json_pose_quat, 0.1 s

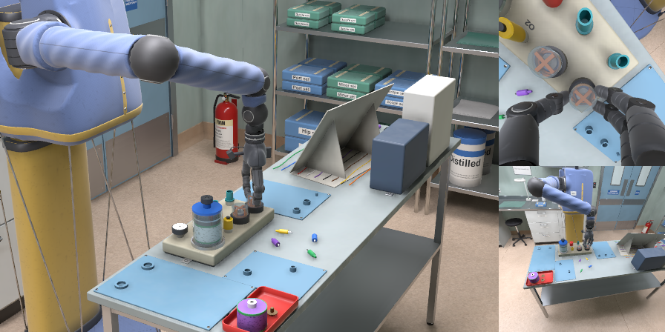R 677 31 51, 0 0 -100, -66 75 0, 38, tips 0 -31 176, 15 30 178, -15 30 178. Base. Camera 1766 -1876 1052, -46 80 -38, 87 50 0
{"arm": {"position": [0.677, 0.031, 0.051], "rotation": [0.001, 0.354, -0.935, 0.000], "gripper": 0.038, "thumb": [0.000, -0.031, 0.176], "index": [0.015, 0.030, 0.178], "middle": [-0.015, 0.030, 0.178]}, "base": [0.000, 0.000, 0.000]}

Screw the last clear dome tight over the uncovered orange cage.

{"arm": {"position": [0.675, 0.031, 0.051], "rotation": [0.001, 0.242, -0.970, -0.001], "gripper": 0.023, "thumb": [0.000, -0.010, 0.169], "index": [0.015, 0.013, 0.173], "middle": [-0.015, 0.014, 0.173]}}
